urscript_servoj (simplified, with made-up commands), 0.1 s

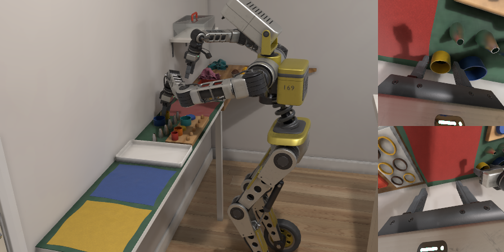R joints 101 45 -88 99 -93 88 -131, 504 -189 182, 26 2 -96, -10 100 0, 71. L joints 75 7 -80 66 59 -84 64, 564 8 24, 27 2 -96, -10 100 0, 58. Torso joints 384. Base. Camera -356 1864 856, 36 -84 -40, -93 -37 -4
right: servoj([1.7557, 0.7817, -1.5360, 1.7364, -1.6188, 1.5372, -2.2807])
right: rq_move(89)
left: servoj([1.3063, 0.1137, -1.3895, 1.1512, 1.0270, -1.4748, 1.1137])
left: rq_move(120)
set_torso([0.384])
set_base([0.000, 0.000, 0.0000])

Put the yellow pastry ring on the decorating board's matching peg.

left: rq_move(132)
